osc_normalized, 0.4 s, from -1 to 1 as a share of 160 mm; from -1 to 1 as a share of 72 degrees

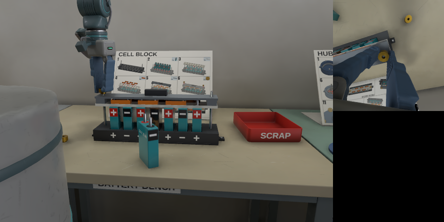R 492 -161 954, 0 0 -100, 73 68 0, 24. Base. Camera -311 -275 1079, 96 -11 -25, -12 -99 -1

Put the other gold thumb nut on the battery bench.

[-0.060, 0.017, -0.005, 0.006, -0.006, 0.661, 1.00, 0.000, 0.000, 0.000]
